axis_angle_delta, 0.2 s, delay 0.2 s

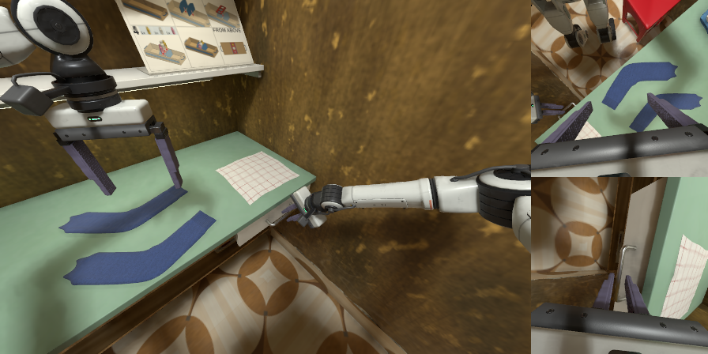R 594 -172 52, 49 30 -82, 70 43 58, 26. L 479 201 363, 0 0 -100, 0 100 0, 128. Base. Camera 155 -13 613, 77 -12 -62, -15 -99 0

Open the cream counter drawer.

right position: 0.9 0.8 -2.2; rotation: -0.13 0.67 0.73 0.1; gripper: 0.0
left position: 0.0 0.0 0.0
base: 0.0 0.0 0.0
